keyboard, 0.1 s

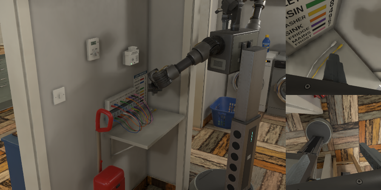R 660 300 2426, 0 100 0, 45 0 89, 110. L 84 776 2211, -11 76 64, 99 1 15, 0. Base. Camera 966, 0 34 94, 100 0 0

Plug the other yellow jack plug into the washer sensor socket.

L> d1 f14 w9 e3 z20
